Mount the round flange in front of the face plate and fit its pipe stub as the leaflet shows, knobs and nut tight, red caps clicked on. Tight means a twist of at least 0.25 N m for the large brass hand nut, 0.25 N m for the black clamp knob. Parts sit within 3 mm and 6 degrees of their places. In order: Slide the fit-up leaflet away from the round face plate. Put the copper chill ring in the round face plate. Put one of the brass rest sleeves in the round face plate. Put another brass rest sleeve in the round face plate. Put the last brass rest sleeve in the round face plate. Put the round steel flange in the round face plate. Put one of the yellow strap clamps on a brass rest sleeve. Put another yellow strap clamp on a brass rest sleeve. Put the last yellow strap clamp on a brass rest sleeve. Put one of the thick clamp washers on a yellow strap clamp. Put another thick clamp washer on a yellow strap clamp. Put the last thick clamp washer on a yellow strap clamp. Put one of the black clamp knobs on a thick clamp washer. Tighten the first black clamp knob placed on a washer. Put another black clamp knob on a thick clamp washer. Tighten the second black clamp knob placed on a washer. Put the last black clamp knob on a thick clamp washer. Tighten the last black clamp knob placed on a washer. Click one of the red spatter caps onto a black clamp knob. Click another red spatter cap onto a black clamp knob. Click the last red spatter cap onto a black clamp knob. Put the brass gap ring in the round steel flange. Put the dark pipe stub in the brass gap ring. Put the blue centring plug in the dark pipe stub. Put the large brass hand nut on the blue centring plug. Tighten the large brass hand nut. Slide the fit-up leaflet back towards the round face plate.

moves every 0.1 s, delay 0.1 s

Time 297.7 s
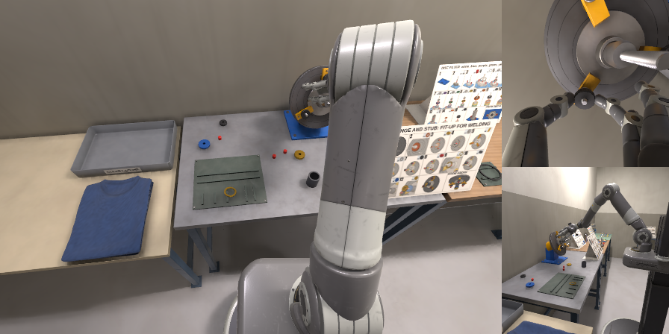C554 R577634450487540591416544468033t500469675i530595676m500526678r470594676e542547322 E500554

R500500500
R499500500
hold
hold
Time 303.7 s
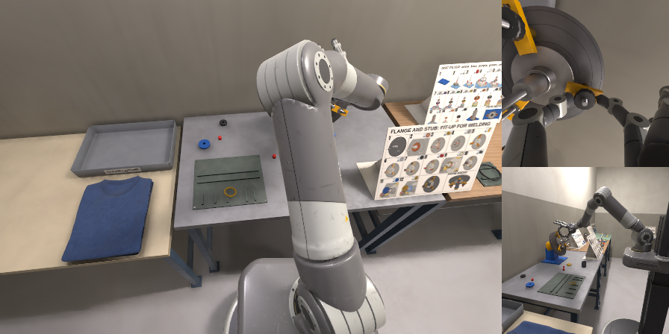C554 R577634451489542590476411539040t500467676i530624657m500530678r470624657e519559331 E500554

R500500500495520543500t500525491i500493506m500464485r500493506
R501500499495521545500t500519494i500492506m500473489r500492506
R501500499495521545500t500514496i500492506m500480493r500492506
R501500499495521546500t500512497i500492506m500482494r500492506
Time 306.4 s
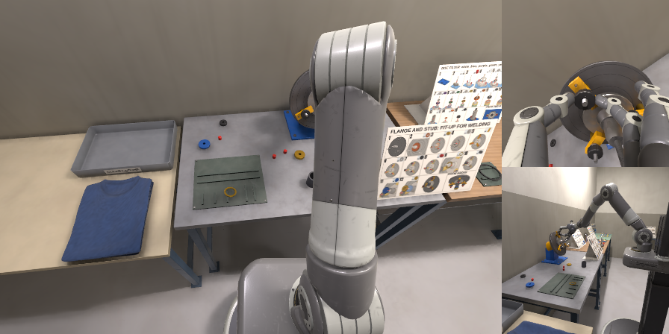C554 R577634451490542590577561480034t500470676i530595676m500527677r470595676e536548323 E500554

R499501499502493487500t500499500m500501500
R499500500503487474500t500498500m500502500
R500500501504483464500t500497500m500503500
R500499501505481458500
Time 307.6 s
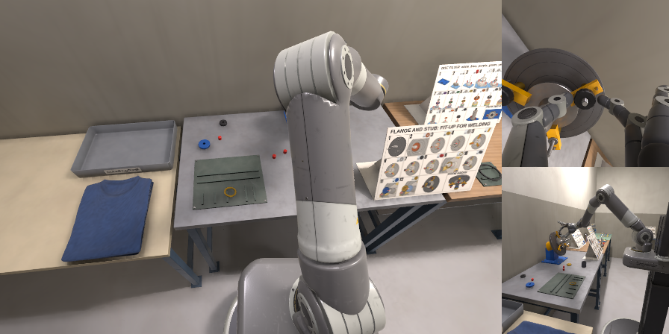C554 R577634451489542590530415543043t500466676i530622660m500532678r470622659e523555329 E500554

R500500500506480456500i500503497r500502498
R500500500505480458500
R500501500504483463500
R500500500503490477500
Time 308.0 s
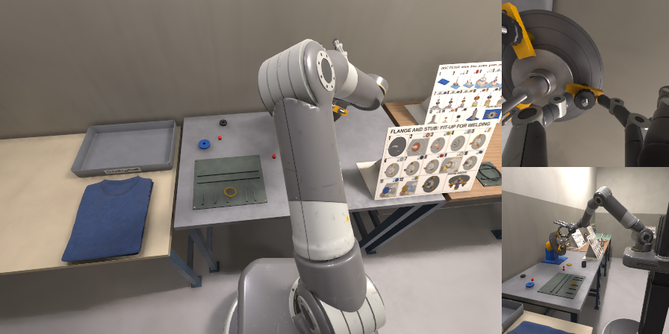C554 R577634451489542590462415535043t500466676i530624657m500532678r470624657e518559331 E500554

hold
R500499500
R500500500500500501500
R500500500
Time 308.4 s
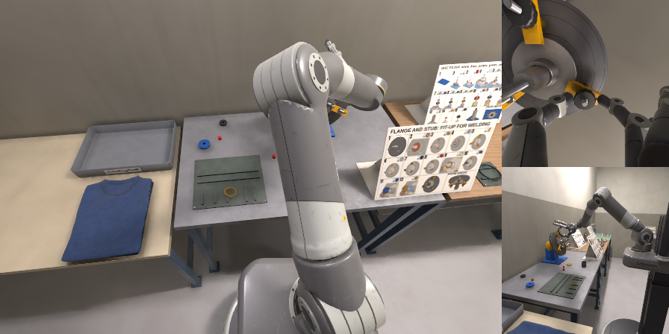C554 R577634451490542590455417533043t500466676i530624657m500532678r470624657e517560331 E500554

hold
Rt500504500m500496500
Rt500504499i500499501m500495499r500500501
R500500500500501502500t500514496i500495505m500481494r500496504
R500500500498506513500t500503499i500500501m500496499r500500501
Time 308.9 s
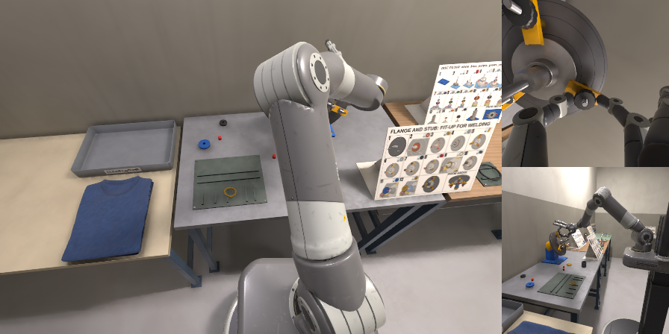C554 R577634451489542590456417533037t500468676i530624657m500528677r470624657e518559331 E500554

R500499500497512525500t500511497i500496503m500486496r500495504
R500499500496516535500t500516495i500494505m500478492r500494505
R501500500495519542500i500492507m500478493r500491507
R501500499495521545500i500494504m500479494r500494504
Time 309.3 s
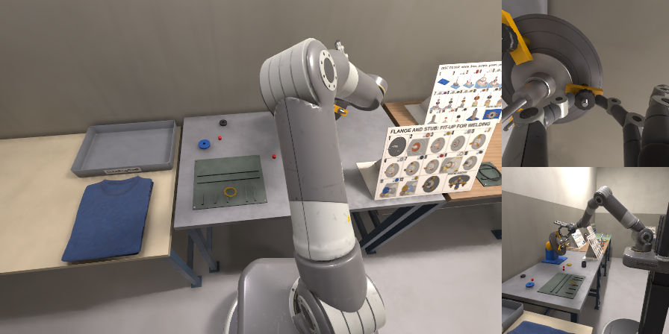C554 R577634451489542590501409542033t500470675i530616665m500526676r470616665e522556329 E500554

R501500499495521545500t500514496i500495504m500481494r500496503
R501500500495521544500t500513497i500495504m500483495r500499501
R501500500495521545500t500511497i500493504m500485495
R501500499495520545500t500509498i500498502m500488497
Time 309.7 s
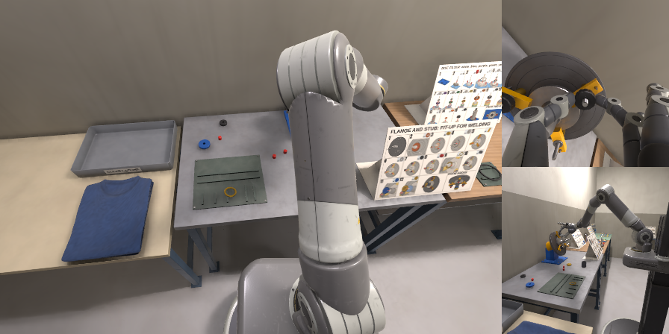C554 R577634451490542590571439536033t500470675i530610669m500526677r470608670e528552327 E500554

R501501499495520545500t500508498m500489497r500499500
R500501500495521545500t500507498m500491498
R500501500494521545500t500506498i500503498m500492498r500499501e508496497
R500501499495520545500m500493498r500495503
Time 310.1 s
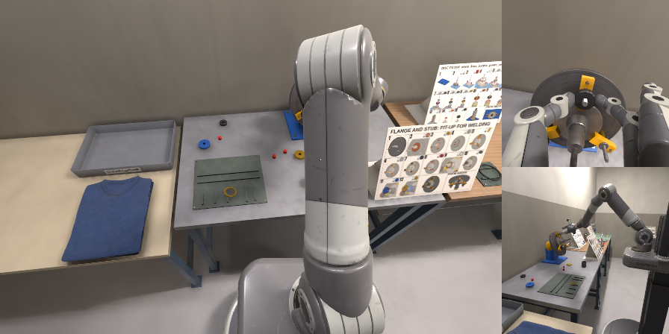C554 R577634451490541590599494513034t500470676i530606671m500527677r470607671e532550325 E500554

R500501500495519543500
R500501499495517538500t500505499r500498501
R500501499497510522500t500506498m500492498r500498501
R499500500499503507500t500508498m500491498
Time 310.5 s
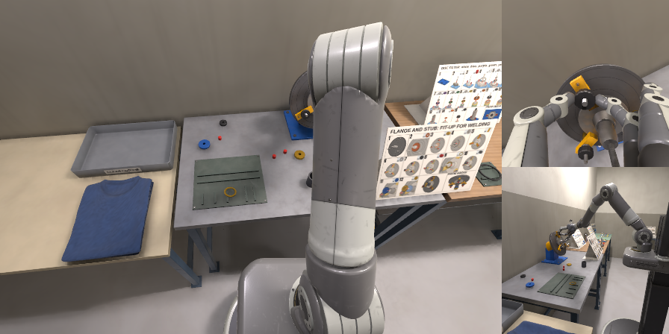C554 R577634451489542590579559482034t500469676i530606672m500527677r470603673e536548324 E500554

Rt500508498r500498501
Rr500498501
Rt500505498i500501499m500493498
Rt500502500i500501500m500498500r500501500
R500500500501499498500t500499500i500501500m500501500
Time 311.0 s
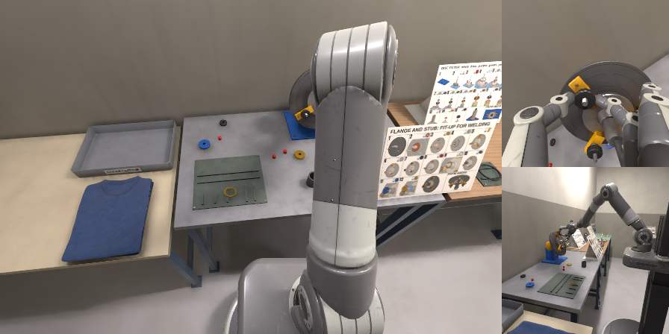C554 R577634451489542590577560481034t500469676i530605672m500527677r470601674e536548324 E500554

R500500500502494488500t500498500m500502500
R500500500503488475500t500497500m500503500
R500500500504484464500
R500500500505481457500
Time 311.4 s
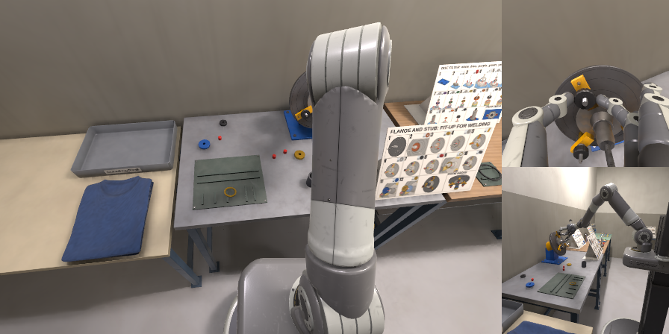C554 R577634451490542590595530497040t500466676i530605672m500530678r470603674e534549324 E500554

R500500501505479455500i500506496m500501500r500506496
R500499501505479455500i500508495m500501500r500508495
R500499500505479456500t500499500i500514490m500502500r500515489
R500500500505479456500i500509493r500513490
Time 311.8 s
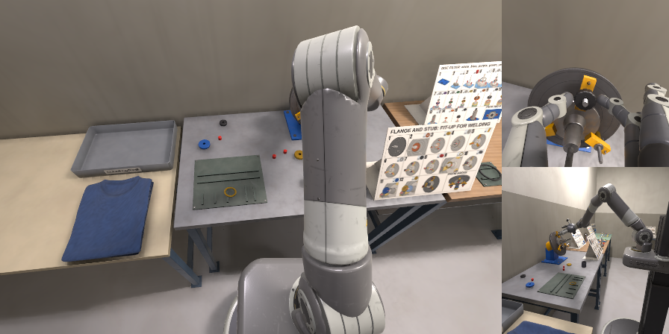C554 R577634451489542590592470525042t500466676i530611668m500531678r470609670e530551326 E500554

R500500500505479455500i500508493r500508494e485509506
R500500500505480455500i500507494r500507494
R499500500505480456500i500506494r500505496
R500499500505479455500i500504496r500507494
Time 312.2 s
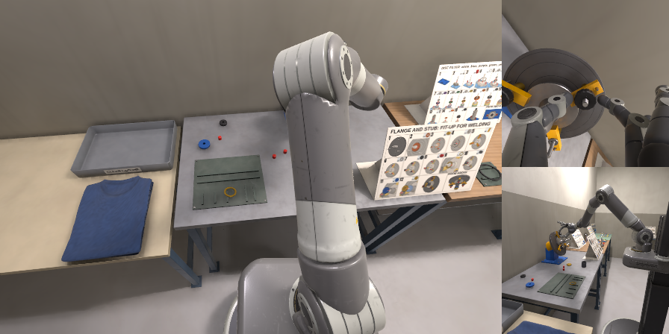C554 R577634451490542590531415543044t500465676i530622659m500533678r470620662e523555329 E500554

R500500500505479455500
R500500500505480458500
R499501500505483463500i500501500
R500500500503490478500
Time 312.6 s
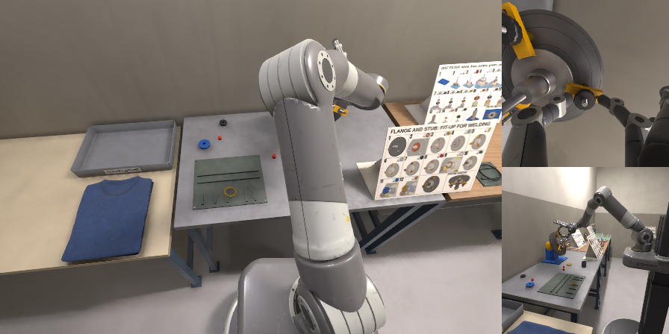C554 R577634451489542590461415535044t500465676i530625656m500533678r470625657e518559331 E500554

R500500500501497493500
hold
hold
Rt500504500m500496500
R500500499500501503500t500505500
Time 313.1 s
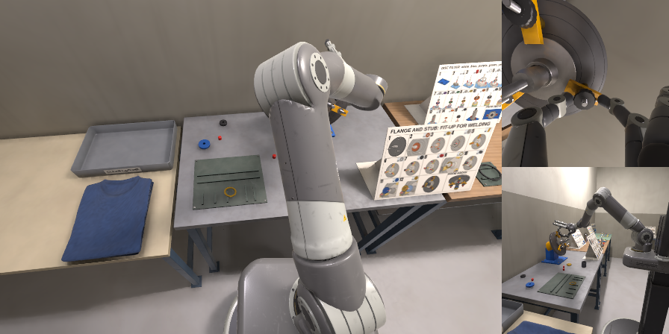C554 R577634451490542590455417533044t500465676i530625657m500533678r470625657e518559331 E500554

R500500499498506513500t500501500m500499500
R500500500497512525500t500507498i500498501m500491498r500498501
R500499500496516535500t500514495i500495505m500480493r500495504
R500499500495519542500t500518494i500493506m500475491r500493506
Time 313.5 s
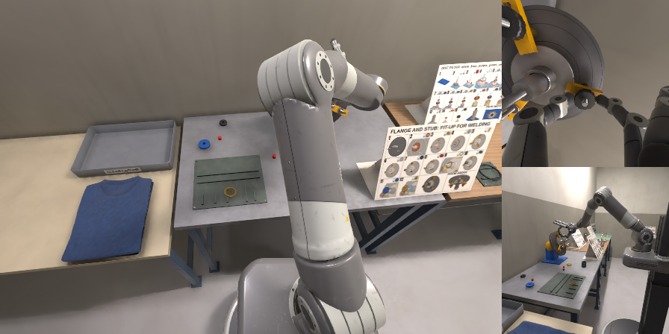C554 R577634451490542590484410540035t500469676i530623658m500528677r470623659e521557330 E500554

R501499500495521545500t500514496i500492506m500480493r500492506
R501499499495521545500t500514496i500492506m500480494r500492506
R501500499495521545500i500492506m500481494r500492506
R501500499495521545500t500513497i500492505m500482495r500492505
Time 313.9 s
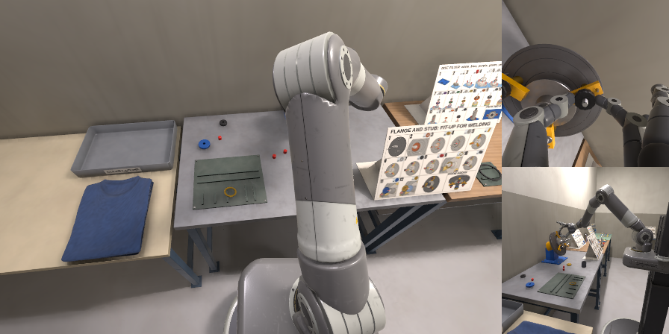C554 R577634451490542590556427540033t500470675i530614666m500527677r470614666e527553327 E500554

R501500499495520545500t500512497i500492505m500483495r500492505e509495497
R501500499495520545500t500511497i500492505m500484495r500492505
R500501500495521545500t500509497i500492505m500487496r500492505
R500501499495521545500t500508498i500493504m500489497r500493504
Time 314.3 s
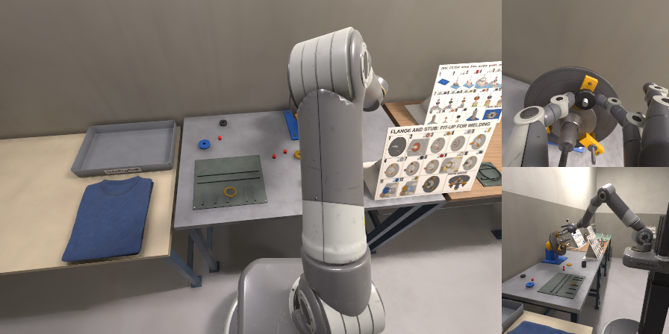C554 R577634451489542590597486518033t500470675i530604672m500527677r470604672e531551326 E500554

R500501499495520544500t500507498i500496502m500490497r500496502
R500501499495519542500r500498501
R500501499495517538500i500498500m500491497r500498501
R500501499497510523500i500498501
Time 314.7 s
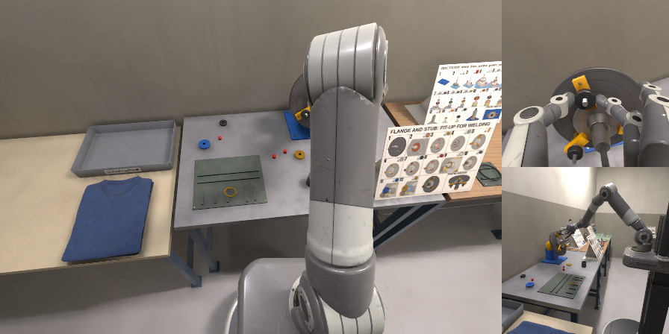C554 R577634451490542590585550487034t500470676i530599675m500527677r470599675e536549324 E500554

Ri500497501
Rt500509498i500497501m500489497
Rm500488497r500499500
R500500500500500500500t500510497
Rr500499500
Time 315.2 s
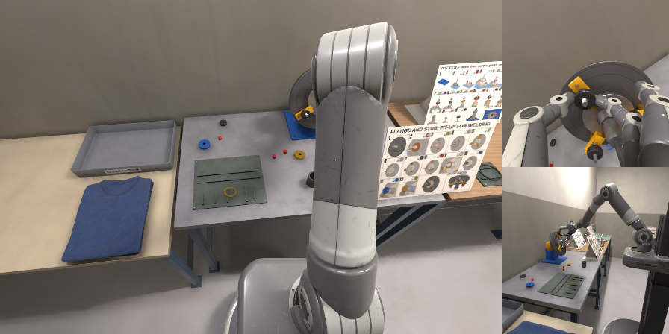C554 R577634451490542590577561481034t500469676i530594676m500527677r470596676e536548324 E500554

Rr500498501
Rm500487496
R500500500
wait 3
Rt500509498m500488497
Rt500504499m500494499
R499501499500499498500t500499500m500500501
R499501499501494487500t500498500m500501500
R500500500503488475500t500497500m500503500
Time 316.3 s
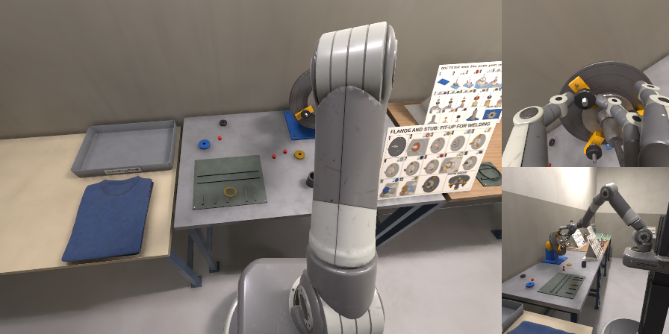C554 R577635451490542590583554484037t500468676i530594676m500528678r470595677e536549324 E500554

R500499501504483464500
R500500501505480457500
R500500501505479456500i500502499r500502499
R500500500505480456500i500515492m500501500r500516491
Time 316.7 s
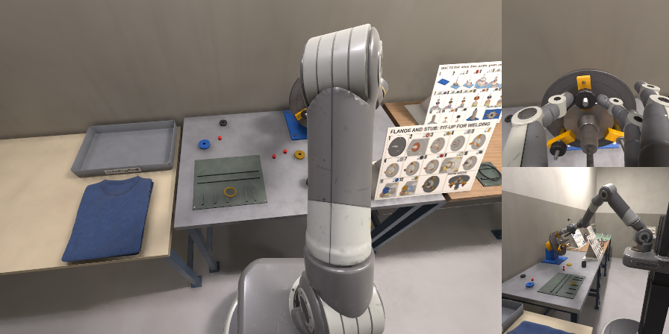C554 R577635451489542590599504510041t500466676i530594676m500530678r470595677e533550325 E500554

R500499500505480455500i500520489m500502500r500520488
R500500500505479455500t500499500i500520488r500520487
R499500500505479455500i500516489r500514490
R500500500505479455500i500510492r500510492
